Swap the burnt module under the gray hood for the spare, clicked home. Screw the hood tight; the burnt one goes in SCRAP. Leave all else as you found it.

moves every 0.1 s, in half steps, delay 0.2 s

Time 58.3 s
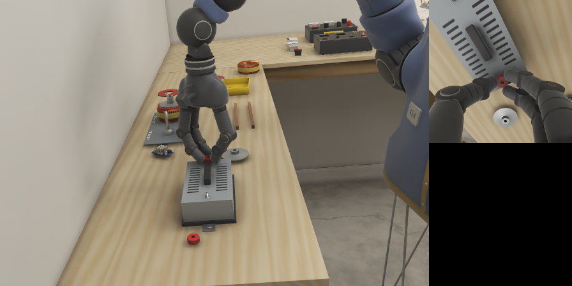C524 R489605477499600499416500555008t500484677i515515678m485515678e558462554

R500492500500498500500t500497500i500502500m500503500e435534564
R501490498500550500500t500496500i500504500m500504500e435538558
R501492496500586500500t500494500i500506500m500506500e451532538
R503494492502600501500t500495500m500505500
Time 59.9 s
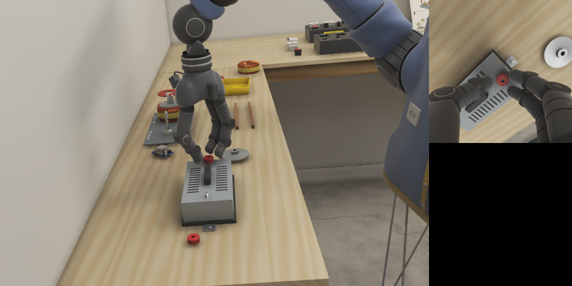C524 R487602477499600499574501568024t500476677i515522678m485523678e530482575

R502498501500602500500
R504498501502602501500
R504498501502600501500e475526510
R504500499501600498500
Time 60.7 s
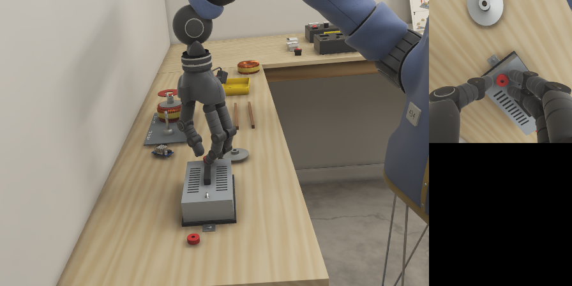C524 R487603478499600499568500426024t500476677i515522678m485523678e520493582

R504500499501600498500e480524503
R505500498500602500500
R505502498502602501500e482524504
R507504498500600500500
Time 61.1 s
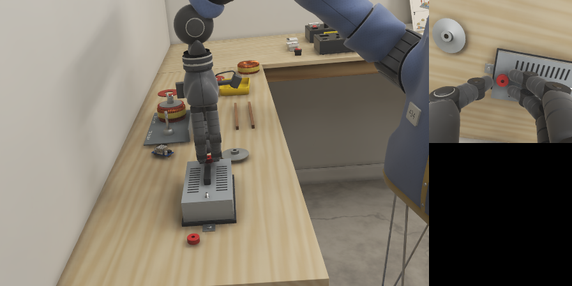C524 R488603478500600499501499400024t500476677i515522678m485523678e516497584

R506504496501602498500e480526502
R506504496501598498500t500506499i500495500m500494499e488514498
R504504495502588501500m500494499e514480490
R503500497501566503500t500506500m500495500e529460489
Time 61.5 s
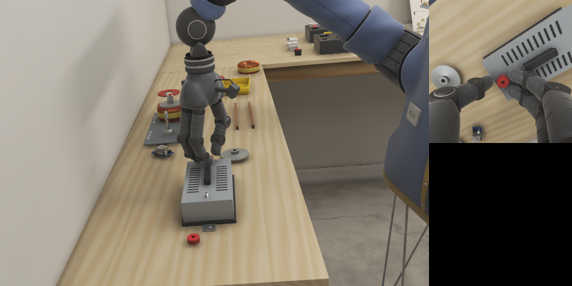C524 R489604478500600499434499425023t500476677i515522678m485523678e513502585

R505496498500536500500t500505500i500495500m500496500e523472495
Rt500505500i500495500m500501500
R500500500500502500500t500505500i500499500
Rt500502499i500498499m500496499
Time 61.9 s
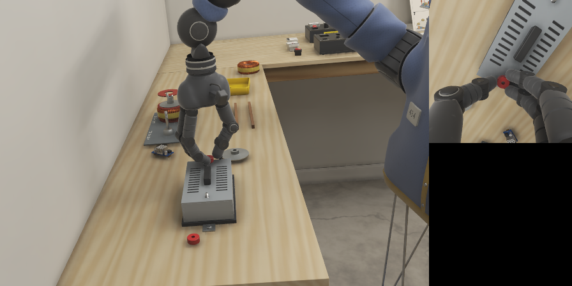C524 R489604478499600499410499457012t500484677i515517678m485519679e517497582

Rt500506497i500496498m500493498
R503500499500490500500t500510495i500493497m500491497
R502500501500464500500t500508497i500494498m500494498
R500498500500438500500t500507497e509488499
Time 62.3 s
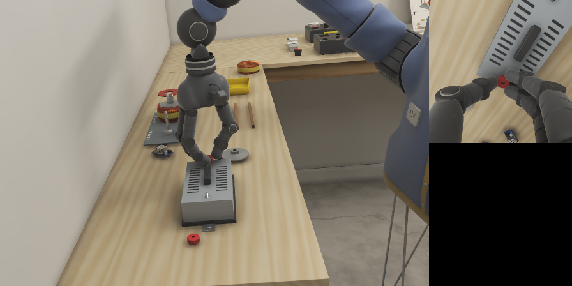C524 R489604478499600499410499457010t500484677i515516678m485518678e517497582

R500498500500416500500t500508497i500494498m500494498
R500498500499404502500t500509496i500493498m500493498e517480495
R498498499499400502500
R498498499500400500500e518480491
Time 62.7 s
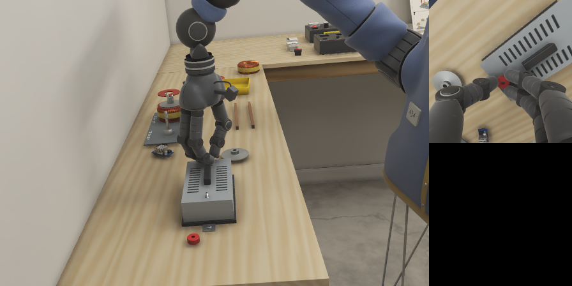C524 R489604478500600499434499425009t500485676i515516678m485517678e519494582

R498498499500398500500
R499498497500400500500e519478490
R499498497500400500500
R499498497500400500500e520478486
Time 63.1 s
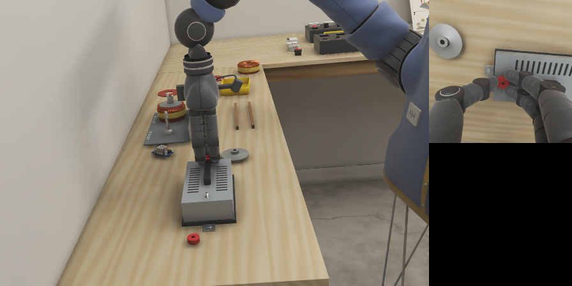C524 R488604479500600499510499400009t500485676i515516678m485517678e523490580

R499498496499398502500
R499498496499400502500e522478485
R501498496500400500500
R502496494500396500500e524476479
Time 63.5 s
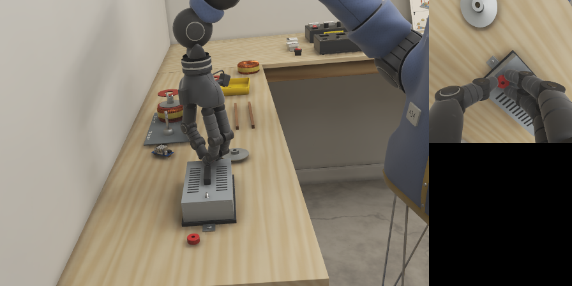C524 R487604478500600499574500432009t500485676i515515678m485517678e528484577

R502498494500394500500
R504496495499394502500e526474480
R504498495499394502500
R504496495500394500500e529476476
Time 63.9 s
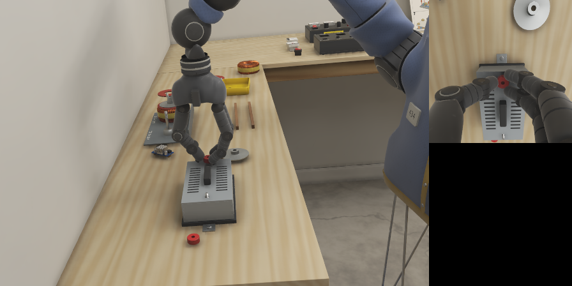C524 R487604477500600500600500501009t500485676i515515678m485516678e533479573

R503498497500394500500
R505496498500394500500e529476476
R505496498500394500500
R505498498499396502500e530478475
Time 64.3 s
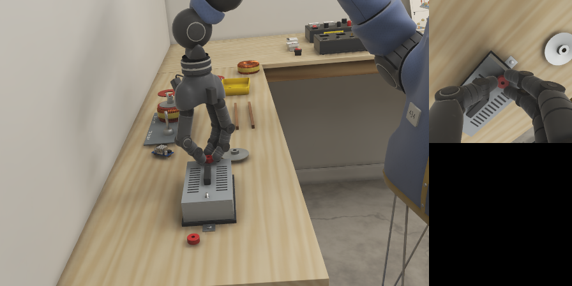C524 R487605477500600500578500563009t500485676i515515678m485516678e540474568

R507496498499396502500
R506496500500396500500e532480475
R504498501500392500500
R506496502500394500500
